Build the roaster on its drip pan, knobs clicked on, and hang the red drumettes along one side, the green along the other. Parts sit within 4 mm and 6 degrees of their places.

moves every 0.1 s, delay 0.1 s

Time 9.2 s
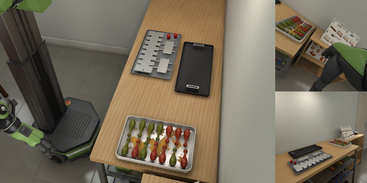C549 R396743391500600500596500471096t515488623i521606624m504606625r487607622e342651444

hold
Rm500498500
Ri498500500m500481499r500489501
Ri496500500m500456485r500458494
Ri495500500m502445462r502437467
Rm502459456r503450448
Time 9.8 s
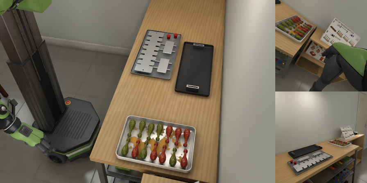C549 R396743391500600500596500471080t515488623i517606624m504561609r488562613e342651444

Ri498500500m502483469r502478458
Rr501496480
Rm500499494r500499493
Rm500500496r500500495
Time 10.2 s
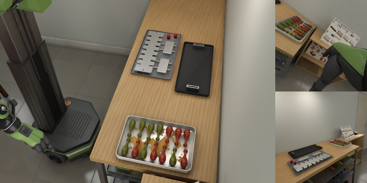C549 R396743391500600500596500471072t515488623i515605624m506544577r490539570e342651444

Rr500501496 B505500503
B517500511
B532501521
R507501499 B545501529
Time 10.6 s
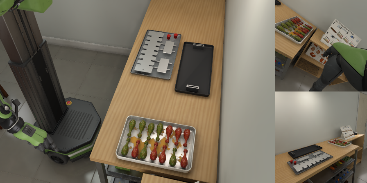C549 R406742391501600500596499474072t515488623i515605624m506544575r490540566e352651442

B553502533
B555502535
R501500502 B551502532
B541501524
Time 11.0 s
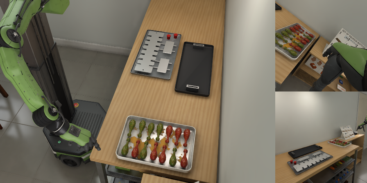C549 R450743392499600500599501484072t515488623i515606624m506544575r490540566e388651438

B526500515
R494498500 B510500507
B501500507
B498500514
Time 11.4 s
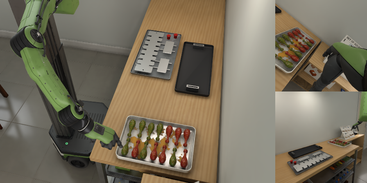C549 R462743393499600500599501487072t515488623i515606624m506544575r490540566e399651437

B499500526
R504500501 B500500537
B501500546
R504500502 B500500553
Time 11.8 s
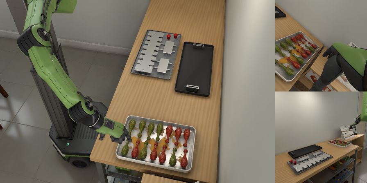C549 R478743402500600500600500497072t515488623i515606624m506544575r490540566e411651440

B500500560
B500500566
B500500572
B500500577
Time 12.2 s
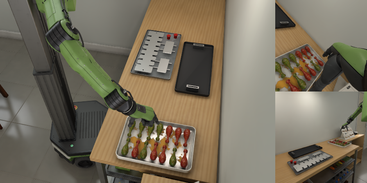C549 R508742425500600500599500516072t515488623i515606624m506544575r490540566e435651448

R502500501 B500500580
B500500581
B500500581
B500500581
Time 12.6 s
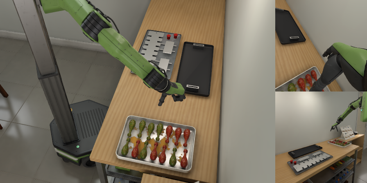C549 R538742459500600500592500539072t515488623i515606624m506544575r490540566e462650464

B500500579
B500500576
B500500570
B500500564
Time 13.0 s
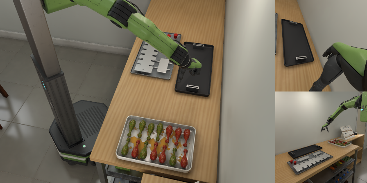C549 R559743498500600500581500559072t515488623i515606624m506544575r490540566e483650485

B500500557
B500500550
R499500499 B500500541
B500500532
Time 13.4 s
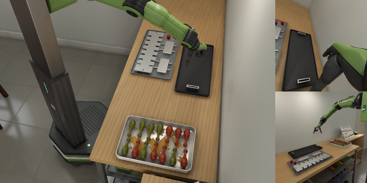C549 R567742526500600500571500571072t515488623i515606624m506544575r490540566e494650502

R499500498 B500500522
B500500511
R500500498
hold
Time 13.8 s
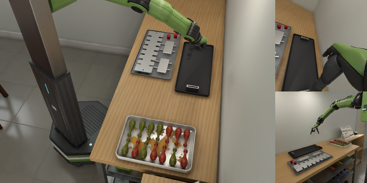C549 R568743533500600500568500574072t515488623i515606624m506544575r490540566e497651507

hold
hold
hold
hold
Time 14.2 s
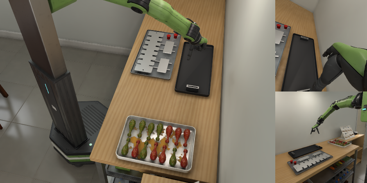C549 R568743533500600500568500573072t515488623i515606624m506544575r490540566e497651506

R500505500e500505500
R500513500e500513500
R500521500e500520500
R501525500e500523500
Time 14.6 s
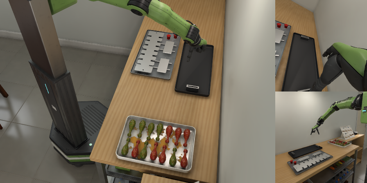C549 R568748532500600500568500573072t515488623i515606624m506544575r490540566e497656506

R501525500e500523500
R500520501e500521500
R500512501e500514500
hold
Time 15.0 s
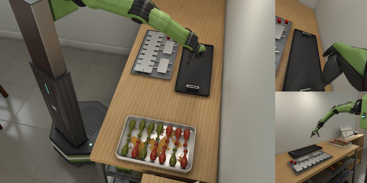C549 R568756532500600500568500573072t515488623i515606624m506544575r490540566e497665506

hold
hold
hold
hold
R499504496503504498500t500507502i500493502
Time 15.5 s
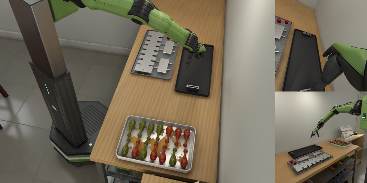C549 R568756533500600500568500574072t515488623i515606624m506544575r490540566e497664506

R498508493506510497500t500512501i500489501
R493514495511516499500t500511501i500488501
R490520500513520500500t500511500i500490500
R492522507508520497500t500505501i500494501m500500499
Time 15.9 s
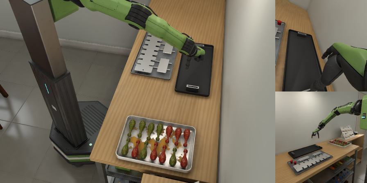C549 R567761531503599511580491560054t515500625i515593625m506544575r490540566e491672498

R495519512501518493500t501520500i501479500m500500497r500500497
R495513514496517490500t500502500i500498500m501500500r500500499
R493508512494516490500t501517498i501485498m500500499r500500499
R490503510493516491500t499493499i499510499m500500502r500500502
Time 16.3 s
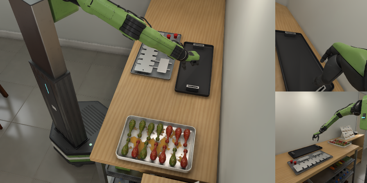C549 R565768536517598510591481537036t516511625i516581626m506544573r490540565e487678494

R486501508495516493500
R482501512503515497500m500500501r500500501
R478504518512514501500
R474509526514514500500t500498500
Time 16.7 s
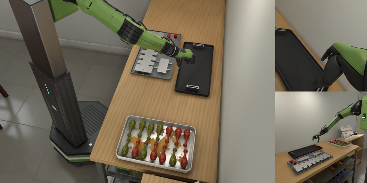C549 R560769540525597503595475519044t515507624i515588625m506544574r490540566e485681492

R472514535512514499500
R469516545510515501500
R468515551508515505500
R468513551507513508500
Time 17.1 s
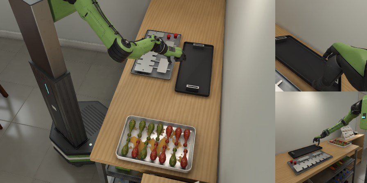C549 R548774554526595515596475493046t515505624i515588625m506544574r490540566e471707492

R469512547506510510500
R475509536505507509500
R482506525504505507500
R489504514503502504500
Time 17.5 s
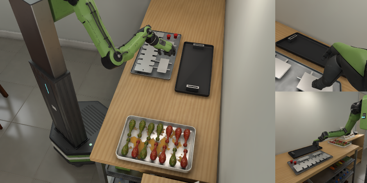C549 R534778575515597521596490475046t515505624i515588625m506544574r490540566e460733510

hold
hold
hold
hold
R503511503500500501500
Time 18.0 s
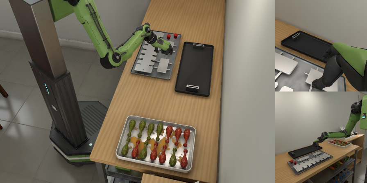C549 R532779577513597522596493474046t515505624i515588625m506544574r490540566e459735511

R506523505500500503500
R506531508501499504500
R505533508501499504500
R502530505501499503500
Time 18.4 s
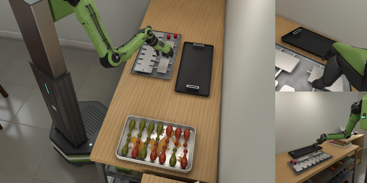C549 R534788579509597523597497474046t515505624i515588625m506544574r490540566e458738517

R500523501501499502500
R500512500
hold
R500500500
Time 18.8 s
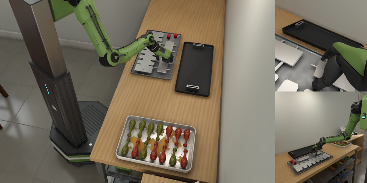C549 R534798581506597524597500476046t515505624i515588625m506544574r490540566e456741521

Rt500504500i500495500
Rt500505500i500494500
Ri500494500
Rt500504500i500494500
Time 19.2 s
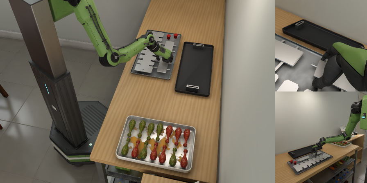C549 R534798581506597524597500476040t515509624i515583625m506544574r490540566e456741521

Rt500504500i500494500
Rt500504500i500495500
Rt500501500i500499500
Rt501505500i501495500m500500498r500500499
Rt501508499i501492499m500500497r500500497
Rm500500497
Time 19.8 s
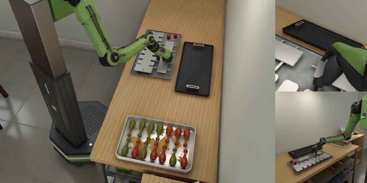C549 R534798581506597524597500476036t515511624i515579625m506544574r490540566e456741521

R500498500t500509499i500491499m500500497r500500497
R500490499498500499500m500500497r500500497
R499481499496500499500m500500497
R499475498494500500500i501491499m500500497r500500497
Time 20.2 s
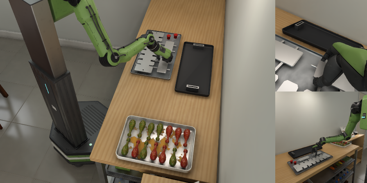C549 R534796580506597523597500476034t515512624i515578625m506544570r490540562e456741521

R499474497492500501500
R499475496490499502500m500500497r500501497
R498477494488499503500
R498478492488499503500m500500497r500501498
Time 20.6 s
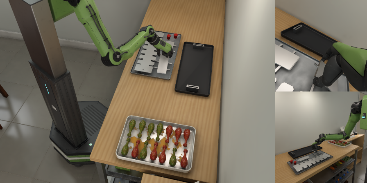C549 R534784578505599510597498476034t515512624i515578625m506544566r490541558e461739521

R498479491487498504500
R498482489486498505500
R497483487486499506500m500501499r500501499
R496484484486499507500
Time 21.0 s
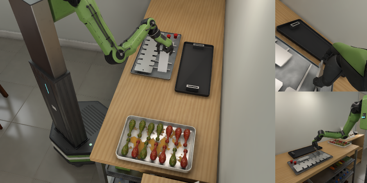C549 R532776573498600491598500479034t515512624i515578625m506544564r490542557e465737523

R495484481487499506500
R494484479489500504500
R494483478491501501500
R495481482493501499500
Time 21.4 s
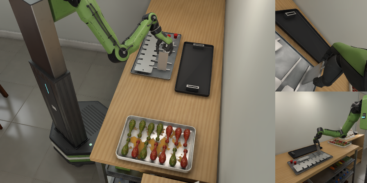C549 R530770565491596475598503479035t515512624i515578625m506545563r490542556e468735522

R496482488495501498500
R498488494
hold
hold
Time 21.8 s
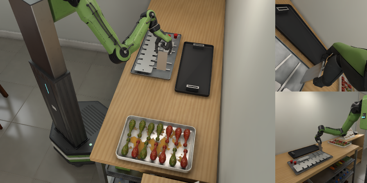C549 R529763559493594468598500478035t515512624i515578625m506545563r490542556e470732518

hold
R508496505t501511499i501489499r500501500
R518492512501498500500t501517498i501483497
R530490520502496500500t501518498i502482497
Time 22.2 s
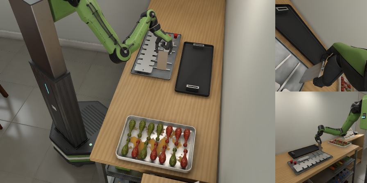C549 R531762560493595468598500478035t515512624i515578625m506545563r490543556e472732521

R539490526504495500500t501519498i502482497
R546491531505493500500
R548493535506491499500
R548494538507490499500
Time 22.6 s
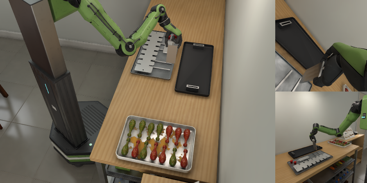C549 R546759570494596472599502485034t515512624i515578625m506545563r490543556e478731532

R546494540507490499500
R542494541507489498500
R536495539506489498500
R527496531505491498500
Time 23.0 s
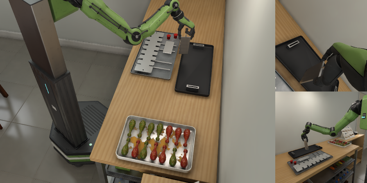C549 R568757590499598482600502502034t515512624i515578625m506545563r490543556e487724555

R518496522503494498500
R509498511502497498500
hold
R499500500
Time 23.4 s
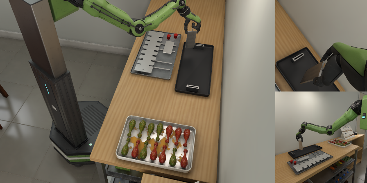C549 R574756598501599486600500510034t515512624i515578625m506545563r490543556e490721560

hold
hold
hold
R500499501
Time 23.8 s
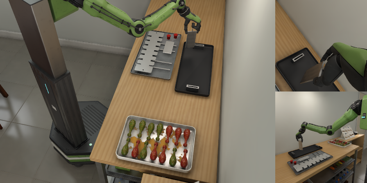C549 R574756598502599486600500510034t515512624i515578625m506545563r490543556e489722560

hold
R500499501500500500500
hold
hold
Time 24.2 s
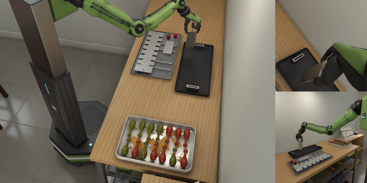C549 R574756598502599487600500510034t515512624i515578625m506545563r490543556e489721560

hold
B500500497
B500500486
B500500470
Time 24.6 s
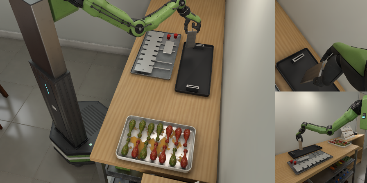C549 R574756597502599487600500509034t515512624i515578625m506545563r490543556e489721558

R500500498 B500500454
R500500497 B500500442
B500500434
R500499499 B500500429
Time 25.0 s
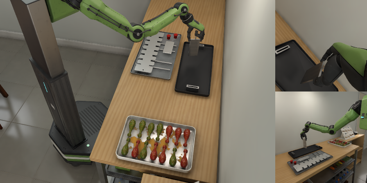C549 R577756573500599486600500497034t515512624i515578625m506545563r490543556e488722546

B500500427
B500500430
B500500436
B500500445
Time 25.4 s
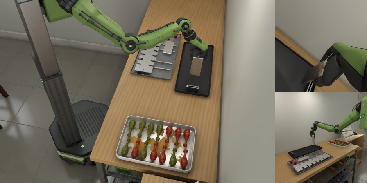C549 R573756527497599487596500474034t515512624i515578625m506545563r490543556e479721519

R499499501 B500500458
R499499502 B500500473
B500500488
R500499502
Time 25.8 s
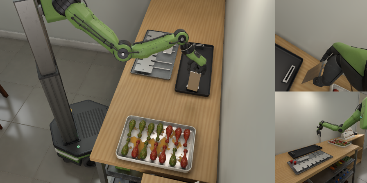C549 R567756506495599487593499463034t515512624i515578625m506545563r490543556e474722511

hold
R500499501
hold
hold
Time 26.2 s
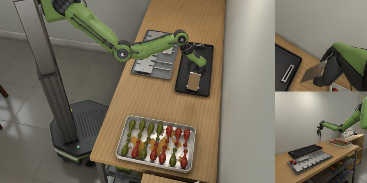C549 R567756506495599487593500463034t515512624i515578625m506545563r490543556e474722511

R500501503500499500500
R502502507500498500500
R503505511500497500500
R504507514501496500500
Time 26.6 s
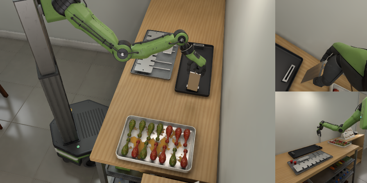C549 R568756508496599487594500465034t515512624i515578625m506545563r490543556e475722513

R504510517501494499500
R505510519501493499500
R504509519501494500500
R504507517501495500500
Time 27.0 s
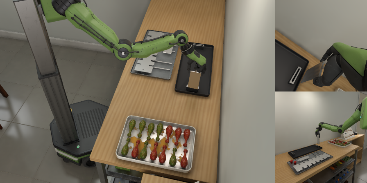C549 R570761515497599488596500473034t515512624i515578625m506545563r490543556e475723517

R503505513501496499500
R501504509
R500504504500499500500
R500505501
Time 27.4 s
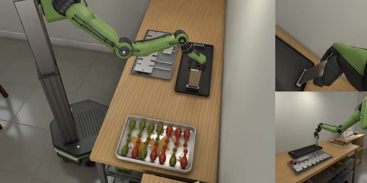C549 R571763520498599489598499478034t515512624i515578625m506545563r490543556e475723519

R500506500500500500500
R500505500
R500504500
R500504500500500500500
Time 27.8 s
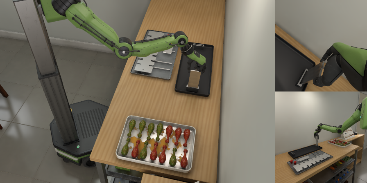C549 R571765520499599489598499478034t515512624i515578625m506545563r490543556e475723519

hold
hold
R499497500
R499491499
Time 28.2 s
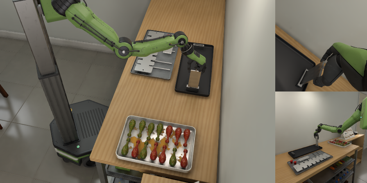C549 R571764520498599489598499478034t515512624i515578625m506545563r490543556e475723519

R500489497500501500500
R499490494500502500500
R497490490500504500500
R497489487500505500500
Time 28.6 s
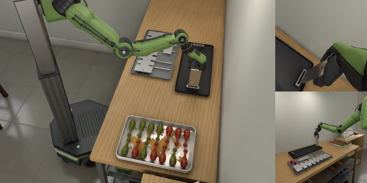C549 R570760518498599489597499475034t515512624i515578625m506545563r490543556e475723517

R497488487500505500500
R497488487500505500500
R497490490500504500500
R497493493500503500500
